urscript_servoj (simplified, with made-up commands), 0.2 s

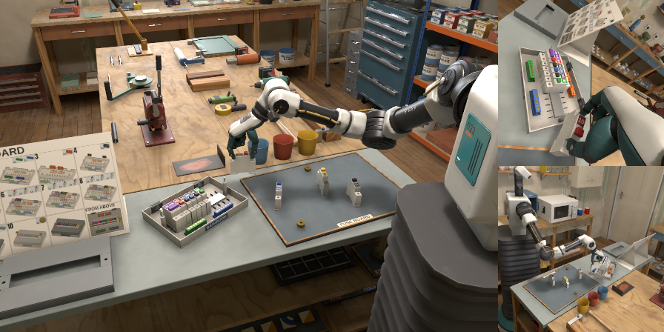R joints 16 45 96 46 -74 1, 504 -455 160, 0 0 -100, 100 7 0, 26, tips 15 18 124, 15 72 125, 7 45 63, -10 43 56, -22 42 51. Torso joints 454. Base. Camera 451 646 812, 2 -85 -53, -100 -2 -1
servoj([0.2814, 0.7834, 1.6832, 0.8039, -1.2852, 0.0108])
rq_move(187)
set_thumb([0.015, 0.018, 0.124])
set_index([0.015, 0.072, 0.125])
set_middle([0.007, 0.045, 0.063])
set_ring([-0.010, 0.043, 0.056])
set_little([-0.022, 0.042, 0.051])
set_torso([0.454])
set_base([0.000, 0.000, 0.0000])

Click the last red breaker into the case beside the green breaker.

servoj([0.4327, 0.5219, 1.5927, 0.3705, -1.3907, 0.2182])
rq_move(227)
set_thumb([0.017, 0.037, 0.120])
set_index([0.017, 0.053, 0.121])
set_middle([0.007, 0.044, 0.063])
set_ring([-0.010, 0.044, 0.055])
set_little([-0.021, 0.041, 0.051])
set_base([0.000, 0.000, 0.0005])
